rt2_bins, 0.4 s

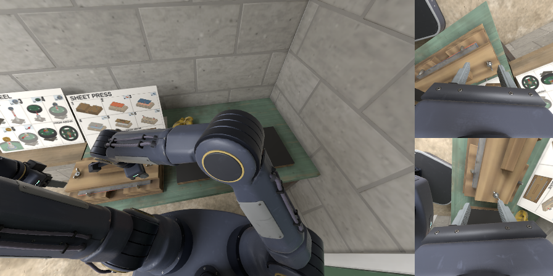R 285 280 186, 22 6 -97, 81 55 22, 62. L 207 581 185, 22 6 -97, 30 95 13, 62. Base. Camera 45 9 719, 60 5 -80, 8 -100 0

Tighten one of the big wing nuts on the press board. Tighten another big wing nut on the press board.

0 116 125 134 130 118 128 112 116 125 133 132 118 128 110 128 128 128
